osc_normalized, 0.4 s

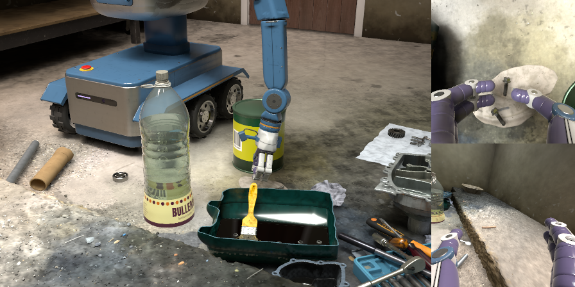R 577 -319 405, 64 76 -10, 74 -59 32, 126, tips 0 -75 146, 12 74 147, -12 74 147. L 271 588 47, 23 -12 -97, -79 -60 -11, 22, tips 0 20 130, 12 -19 131, -12 -19 131. Camera 1499 1211 748, -78 -48 -40, -52 85 -1

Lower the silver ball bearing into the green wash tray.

[0.000, 0.000, 0.000, 0.000, 0.000, 0.000, -1.00, 0.000, 0.000, 0.000, 0.000, 0.000, 0.000, 0.000, 0.000, 0.000, 0.000, 0.000, 0.000, 0.000, 0.000, 0.000, -0.96, 0.000, 0.309, 0.080, 0.000, -0.296, 0.081, 0.000, -0.294, 0.081]
